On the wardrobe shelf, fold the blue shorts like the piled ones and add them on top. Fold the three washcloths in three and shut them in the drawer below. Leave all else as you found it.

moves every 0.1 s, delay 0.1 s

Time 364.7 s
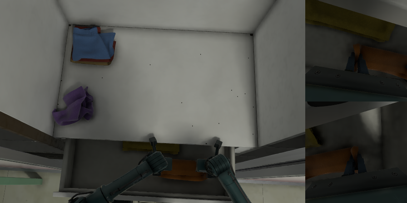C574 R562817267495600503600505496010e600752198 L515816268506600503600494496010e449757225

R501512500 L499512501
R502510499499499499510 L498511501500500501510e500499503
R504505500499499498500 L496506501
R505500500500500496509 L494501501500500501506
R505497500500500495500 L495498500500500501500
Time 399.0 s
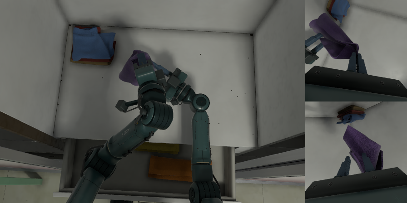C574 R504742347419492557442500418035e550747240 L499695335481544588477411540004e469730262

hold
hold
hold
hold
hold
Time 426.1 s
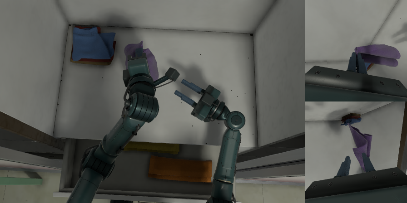C574 R530740330416495553447500415036e563755226 L498695339495548588519587454004e468730262

hold
hold
hold
hold
hold
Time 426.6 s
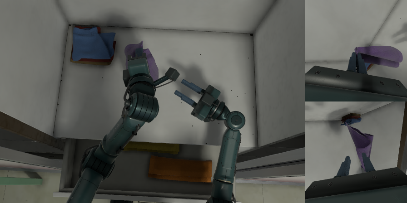C574 R530740330416495553447500415036e563755226 L498695339495548588519587454004e468730262

hold
hold
hold
hold
hold
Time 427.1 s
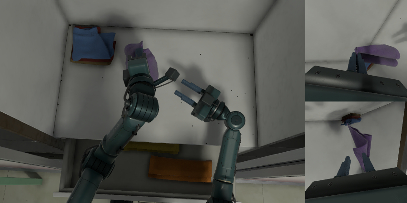C574 R530740330416495553447500415036e563755226 L498695339495548588519587454004e468730262

hold
hold
hold
hold
hold
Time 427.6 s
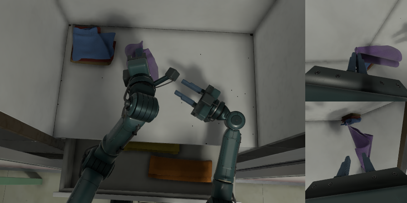C574 R530740330416495553447500415036e563755226 L498695339495548588519587454004e468730262

hold
hold
hold
hold
hold
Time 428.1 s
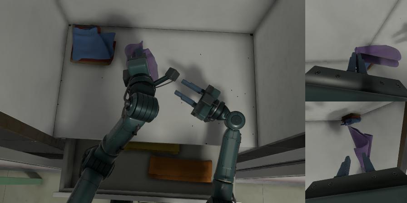C574 R530740330416495553447500415036e563755226 L498695339495548588519587454004e468730262

hold
hold
hold
hold
hold
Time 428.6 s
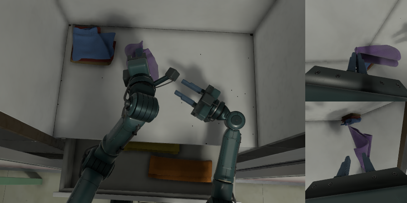C574 R530740330416495553447500415036e563755226 L498695339495548588519587454004e468730262

hold
hold
hold
hold
hold
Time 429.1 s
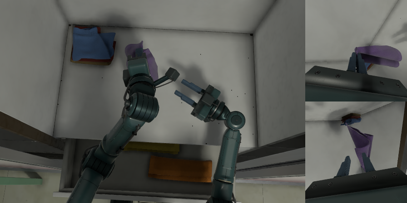C574 R530740330416495553447500415036e563755226 L498695339495548588519587454004e468730262

hold
hold
hold
hold
hold
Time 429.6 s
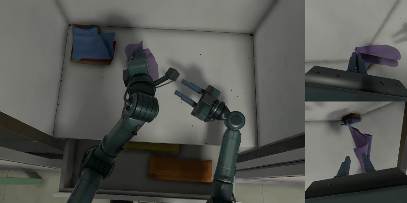C574 R530740330416495553447500415036e563755226 L498695339495548588519587454004e468730262

hold
hold
hold
hold
hold
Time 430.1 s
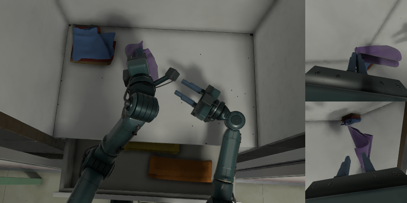C574 R530740330416495553447500415036e563755226 L498695339495548588519587454004e468730262

hold
hold
hold
hold
hold
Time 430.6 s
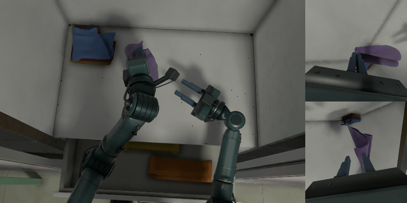C574 R530740330416495553447500415036e563755226 L498695339495548588519587454004e468730262

hold
hold
hold
hold
hold
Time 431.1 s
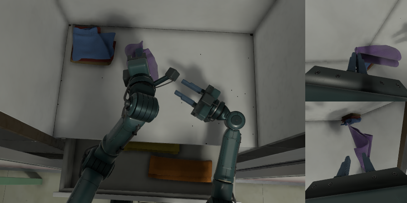C574 R530740330416495553447500415036e563755226 L498695339495548588519587454004e468730262

hold
hold
hold
hold
hold
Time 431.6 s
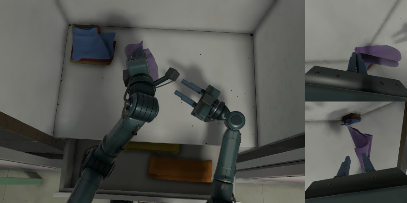C574 R530740330416495553447500415036e563755226 L498695339495548588519587454004e468730262

hold
hold
R499499500500499500500 L500500501500505500500
R498499500500498500500 L500500502500510500500
R498499501500498501500 L499500503500512500500
R498499501500498501500 L500500503500512500500
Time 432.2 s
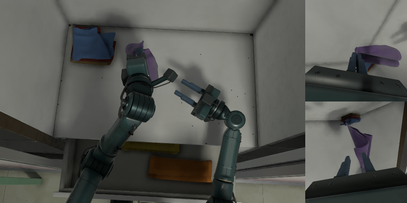C574 R530740330415495552448500415036e563755227 L498695339501548588516587453004e466731262

R498499501500498500500 L500501503499513500500
R497499500500498500500 L500501502500513500500
R497500501500498500500 L500500502500512500500
R497499501500497501500 L500500502500512501500
R498499501 L500500503500512501500
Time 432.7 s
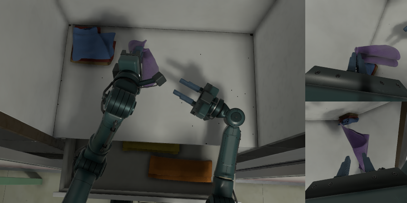C574 R529740330413494549451500413036e563754229 L498695341520548586505587450004e461732262

R498499500500498500500 L500500503500513500500
R497499500500498500500 L500500503499513500500
R498499501500497500500 L500500503500512500500
R498500501 L500500503500512500500e496499501
R498499501501498501503 L500501502500512500500
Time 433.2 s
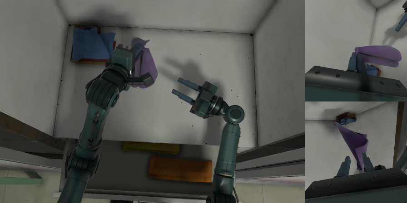C574 R527739330411494545455499411036e564753231 L498695342538548579493587451004e456732263

R497499501501498501500 L500500502500512500500
R497499501500498501500 L500500503500512500500
R497499501500498500500 L500500503499512500500
R498499501500497500500 L500500502499511500500
R498499501 L500500502500511500500
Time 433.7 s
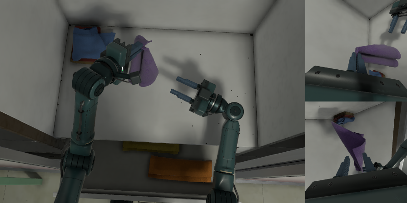C574 R526739331409492542458500409039e564752233 L498695344555548569483587453004e453730265

R498499500500498501500 L500501502500511500500
R497499500500498501500 L500500502500511500500
R498499501500498500500 L500500502500511500500
R498499501500498500500 L500500503500511500500
R498499501500497501500 L500500503500511501500
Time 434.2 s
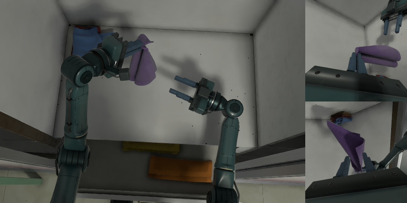C574 R525738331408492538462500408039e564751236 L498695345568548556474587457004e450727267

R497499501500497501500 L500500502500511501500
R497499501500498500500 L500501502500510500500
R497499501501498500500 L500500502500510500500
R497499501501498500500 L500500502500511500500
R498499501500498500500 L500500502500511500500
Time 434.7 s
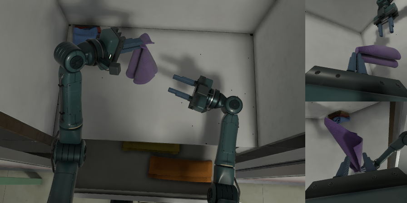C574 R523738332406491534466500406039e565749238 L498695346577548542466587463004e448722270

R498499500500498501500 L500501502500511500500
R498500500500497501500 L500500502500511500500
R497499501 L499500502500511500500
R497499501500498500500 L499500502500510501500
R497500501500498500500 L500499502500509501500
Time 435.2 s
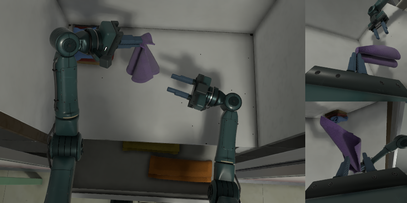C574 R522737332405490530470500405039e565748241 L498695347584548526460587471004e447715274

L501500501500506500500
R500499500
L500500500
hold
hold
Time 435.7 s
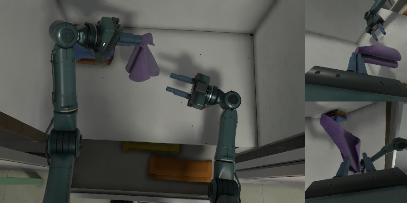C574 R521737332405490528472500404039e565747242 L498695348586548518457587475004e447711275

hold
hold
hold
hold
L500500500500501500500
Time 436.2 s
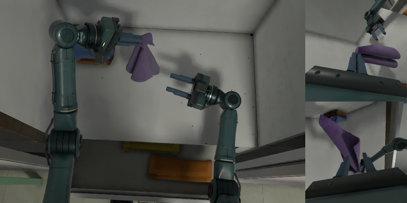C574 R521737332405490528472500404039e565747242 L498695348586548518457587475004e447711275

hold
hold
hold
hold
hold
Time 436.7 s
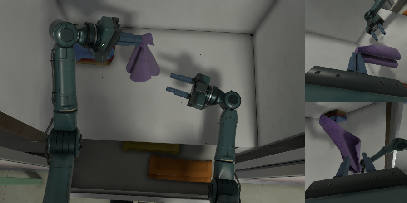C574 R521737332405490528472500404039e565747242 L498695348586548518457587475004e447711275

hold
hold
hold
hold
hold
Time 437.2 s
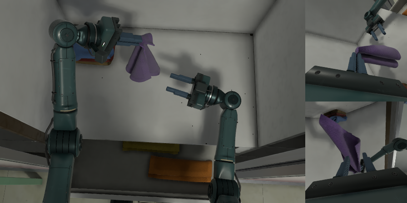C574 R521737332405490528472500404039e565747242 L498695348586548518457587475004e447711275

hold
hold
hold
hold
hold
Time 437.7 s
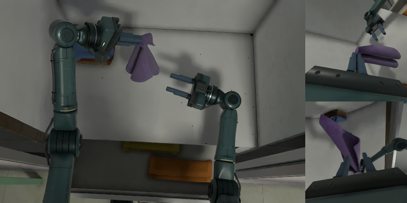C574 R521737332405490528472500404039e565747242 L498695348586548518457587475004e447711275

hold
hold
hold
hold
hold
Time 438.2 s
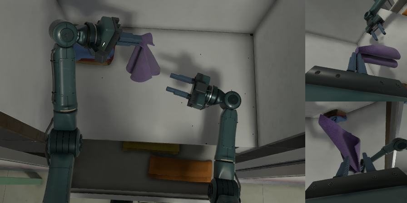C574 R521737332405490528472500404039e565747242 L498695348586548518457587475004e447711275

hold
hold
hold
R495500501500497501500
R489500501500495502500
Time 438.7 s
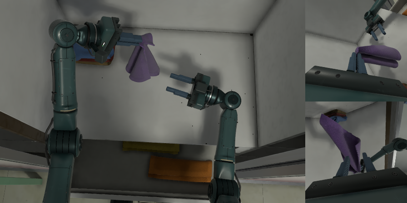C574 R521737332405490528472500404039e565747242 L498695348586548518457587475004e447711275

R486499502501495503500
R487499502501495503497
R488499502501495502497
R488499502500495502500
R487499501500494502500
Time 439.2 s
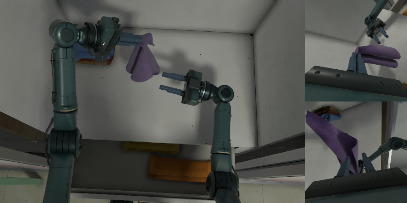C574 R515737334403485519481500402036e563743247 L498695348586548518457587475004e447711275

R487499501500495502500
R487499501500497501500
R488499501
R488498502
R488498502
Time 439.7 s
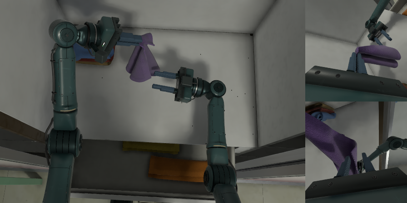C574 R508736334402483512487500401036e560739252 L498695348586548518457587475004e447711275

R488498501
R489498501
R489498501
R489498501
R493498501
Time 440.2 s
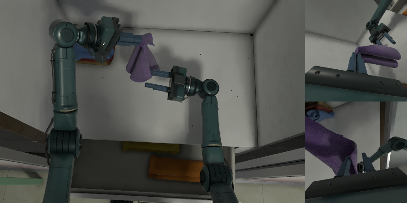C574 R502735335402483513487500401036e557738253 L498695348586548518457587475004e447711275

hold
R500500500
hold
R500500500500500500490
R501500500
R501501501500500500481
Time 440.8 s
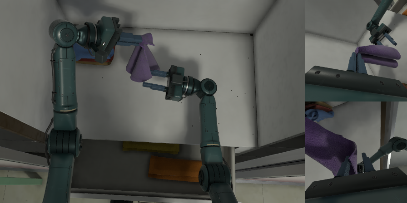C574 R501735335402483513487500401031e556738253 L498695348586548518457587475004e447711275

R502502502
hold
hold
hold
R500500500500500500492
R500500501500500500492
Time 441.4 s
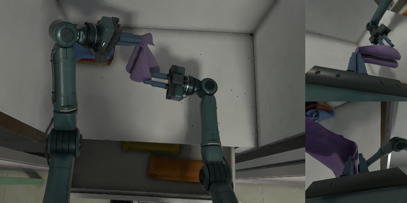C574 R501735336402483513487500401016e557737253 L498695348586548518457587475004e447711275

R500500500500500500495
hold
hold
hold
hold
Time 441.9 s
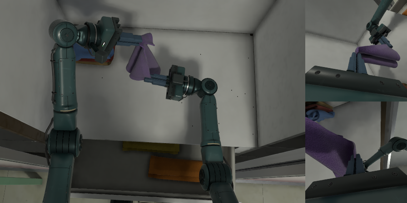C574 R501735336402483513487500401003e557737253 L498695348586548518457587475004e447711275

hold
R508498501503503494500
R515496502506506487500 L499501500
R519495503507507483500 L499502500
R518494503507507483500
R518493503507508483500 L500502500
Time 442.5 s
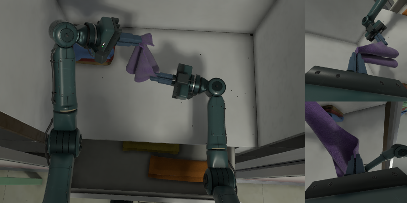C574 R507733336402500520480510403003e560740250 L498696348586548518457587475004e447711275

R518492503508508483500 L500502500
R518491503508508483500 L499502500
R517490503507507484500 L499503500
R517489503507507484500 L499503500
R517488504507507483500 L500503500
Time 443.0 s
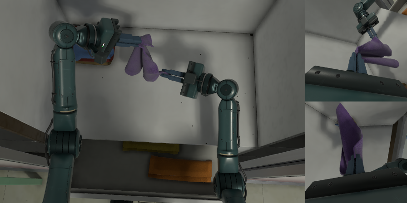C574 R516729337410525535473530409003e568743247 L498697348586548518457587475004e447712275

R517486504507508483500 L499503500
R517484504507508484500 L499504500
R517483504507507483500 L499504500
R516483504507507483500 L500504499
R514482504507508483500 L500504500
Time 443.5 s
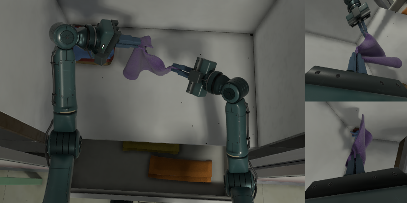C574 R525721339427545551473550418003e576740249 L497699348586548518457587475004e446713275

R512483504507508484500 L499504500
R511482504507507485500 L499504500
R509482503506506485500 L500504500
R508482503505506486500 L500503500
R508481504506506486500 L500504500
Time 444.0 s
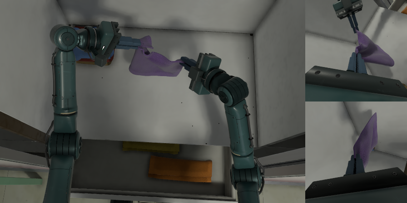C574 R530712341449556566479566428003e580735254 L497701348586548518457587475004e446714274

R507481504506506486500e506484512 L500504500
R506481503506506486500 L500504500
R506483503506506486500 L500504500
R505484503506506486500 L499503500
R503487502505506487500 L499503500
